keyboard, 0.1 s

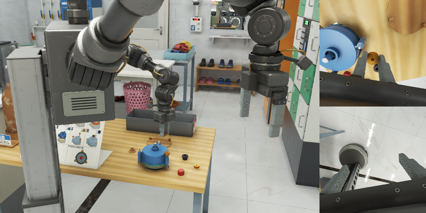R 223 259 649, 0 100 0, 26 0 -96, 110. L 28 638 1425, 0 100 0, 68 0 73, 24. Base. Camera 765, 0 33 94, 100 -1 0

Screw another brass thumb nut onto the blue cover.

L> a8 f1 s6 q10 x24
